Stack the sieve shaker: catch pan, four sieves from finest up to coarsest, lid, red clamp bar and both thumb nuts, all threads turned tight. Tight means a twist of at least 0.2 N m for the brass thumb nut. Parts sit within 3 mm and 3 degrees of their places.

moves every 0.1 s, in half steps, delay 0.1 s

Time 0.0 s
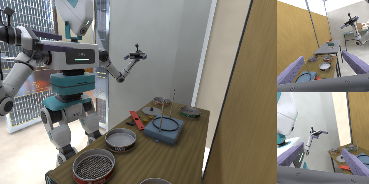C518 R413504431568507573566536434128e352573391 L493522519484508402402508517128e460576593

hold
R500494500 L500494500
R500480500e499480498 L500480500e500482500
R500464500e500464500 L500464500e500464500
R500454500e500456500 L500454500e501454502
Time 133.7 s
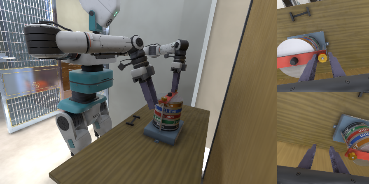C518 R521562390539591488540495592044e436504352 L560563456500600499541501591038e530507525

L500500500500394502500
L500500500500394500500
L500500500502394500500
L500500500500394502500
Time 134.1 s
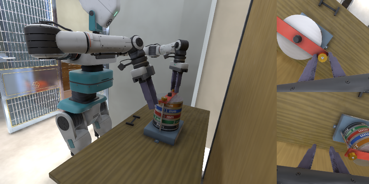C518 R521562390539591488540495592044e436504352 L560563456500600499464500593038e530507524

L500500498500394500500
L500500500500394500500
L500500500500394500500
L500500500500394500500
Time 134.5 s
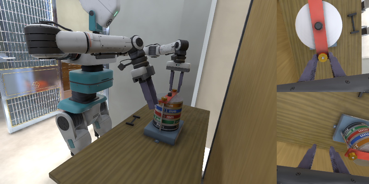C518 R521562390539591488540495592044e436504352 L560563456500600500408500539038e530507524

L500500500500396500500
L500500500500396500500
L500500500500394502500
L500500500500394502500
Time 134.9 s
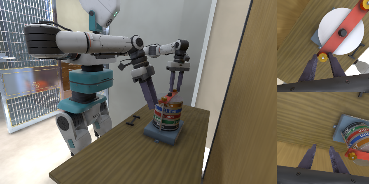C518 R521562390539591488540495592044e436504352 L560563456500600500408500461038e530507524

L500500500500394500500
L498500500502394500500
L500500500502394500500
L500500500500394500500
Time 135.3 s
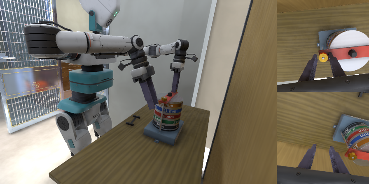C518 R521562390539591488540495592044e436504352 L560563456499600500464500407038e530507524

L500500500500402500500
L500500500500438500500
hold
hold
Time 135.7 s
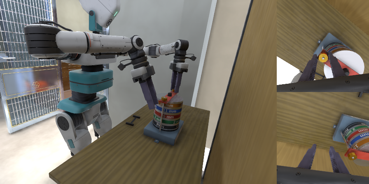C518 R521562390539591488540495592044e436504352 L560563456500600500529500404038e530507524

hold
L500502500500500500462
hold
L500500500
hold
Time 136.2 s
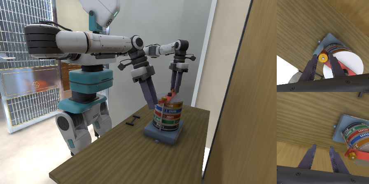C518 R521562390539591488540495592044e436504352 L560563456500600500530500405038e530507524

hold
hold
L500500502500524500500
L500500502500564500500
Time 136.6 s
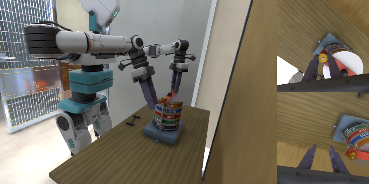C518 R521562390539591488540495592044e436504352 L560563456500600499530499405028e530507524

L498500502500592500500
L498500502500600500500
L498500502500602500500
L500500502500602500500
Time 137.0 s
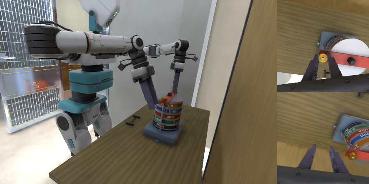C518 R521562390539591488540495592044e436504352 L560563456500600500471499404028e530507524

L500500502500602500500
L500500502500602500500
L500500502500602500500
L500500502498602500500
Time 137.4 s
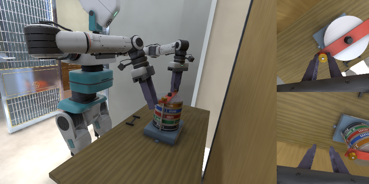C518 R521562390539591488540495592044e436504352 L560563455499600500413500451028e530507524

L500500502498602500500
L500500502498602500500
L500500502498602500500
L500500502498602500500
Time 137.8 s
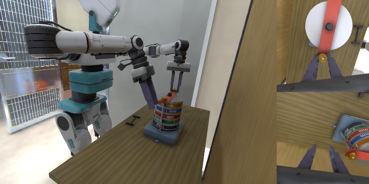C518 R521562390539591488540495592044e436504352 L560563455500600500403500526028e530507524

L500500502498590500500
L500500502498568500500
L500500502498552500500
L500500502498548500500
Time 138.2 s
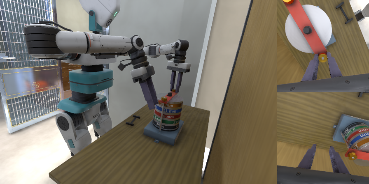C518 R521562390539591488540495592044e436504352 L560563455500600500439500579028e530507524

L500500502498546500500
L500500502498546500500
L500500502498546500500
L500500502498546500500
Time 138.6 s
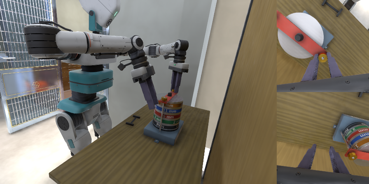C518 R521562390539591488540495592044e436504352 L560563456500600500469500595028e530507524

L500500502498548500500
L500500502498548500500
L500500502498548502500
L500500502498548502500
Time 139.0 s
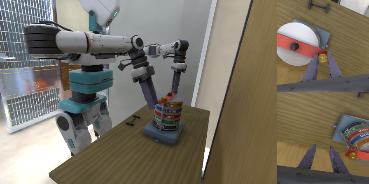C518 R521562390539591488540495592044e436504352 L560563456500600500503500600028e530507524

L500500502500542500500
L500500502500530500500
L500500502500522500500
L500500502500520500500
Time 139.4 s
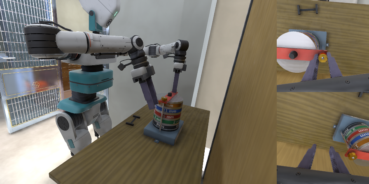C518 R521562390539591488540495592044e436504352 L560563456500600500530500595028e530507524

L500500502500520500500
L500500502500520500500
L500500500500496500500
hold
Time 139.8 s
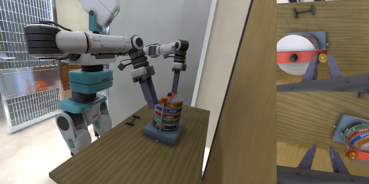C518 R521562390539591488540495592044e436504352 L560563456500600500541500591028e530507524

hold
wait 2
L500500500500496500516
hold
hold
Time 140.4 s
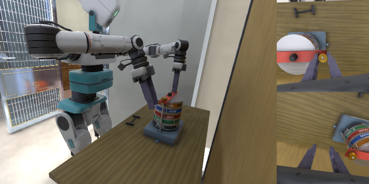C518 R521562390539591488540495592044e436504352 L560563456500600500538500593028e530507524

hold
hold
hold
R500498502 L500498500
R506494509501500506500 L500486500
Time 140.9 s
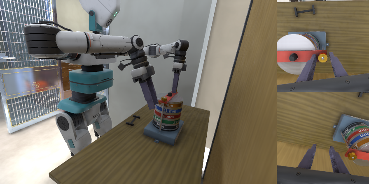C518 R521562390539591488540495592044e436504352 L560563456500600500537500593044e530507524

R514486522504500511500 L500472502
R527474540506500519500 L505460507497492494500
R539466556509502527500 L511456514494484489500
R545466571510502533500 L518470531491476485500
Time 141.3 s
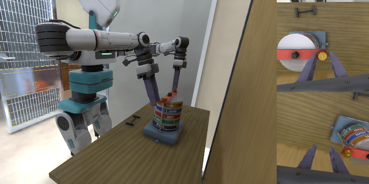C518 R524559395531595491540496592044e444502356 L560558456501600499534500594044e530504525

R546474575510500535500 L525488546491470483500
R542488566510500531500 L528504552489468484500
R533506547506502521500 L525512550487470482500
R516530523504502511500 L521520549485470482500
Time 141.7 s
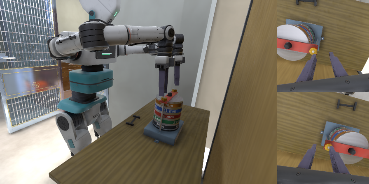C518 R534554410506600498541499591044e465497374 L565554465514599494514504599044e531503539

R505542507503500506500 L519522549485470484500
R502538500 L519526547485470484500
R502524500 L518526544483472485500
R500512500 L515520536486478488500
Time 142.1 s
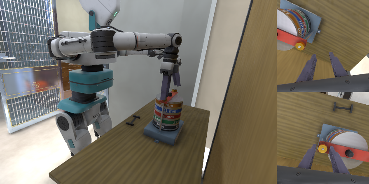C518 R536561413499600501541500591044e470501379 L569559476530595487493516599044e529508555

L511512526491484494500
L504508513495492497500
hold
L500500500500500500500
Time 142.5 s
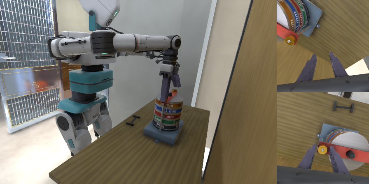C518 R536562413500600500542500591044e470502379 L572562482537591484482524595044e526511564

hold
R500500500500500500460
R500500500500500500460
R500500500500500500460
hold
R500500500500500500469
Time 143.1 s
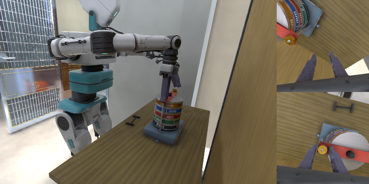C518 R536562413500600500542500591031e470502379 L572562482537591484482524595044e526511564

hold
R500500500500510500500
R500500500500544500500
R500500500500576500500
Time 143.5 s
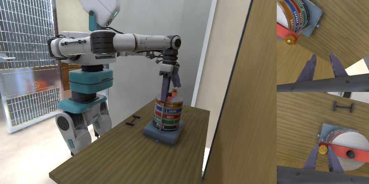C518 R536562413500600500544500590028e470502379 L572562482537591484482524595044e526511564

R500500500500590500500
R500500500500594500500
R500500500500594500500
R500500500500594500500
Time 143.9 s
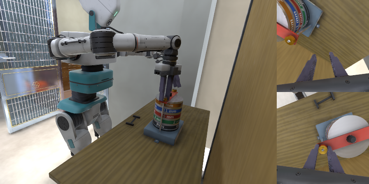C518 R536562413500600500588500547028e470501379 L572562482537591484482524595044e526511564

R500500500500594500500
R500500500500594500500e500488502
R500500500500594500500
R500500500500590500500
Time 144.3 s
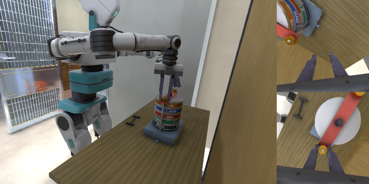C518 R536562413500600500598500479028e469500379 L572562482537591484482524595044e526511564

R500500500500566500500
R500500500500544500500
R500500500500536500500
R500500500500534500500
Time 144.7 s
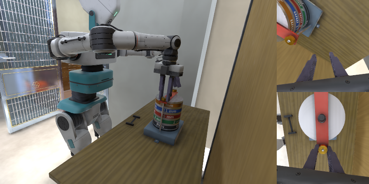C518 R536562413500600500576500434028e469499379 L572562482537591484482524595044e526511564

R500500500500532502500
R500500500500530502500
R500500500500526500500
R500500500500520500500
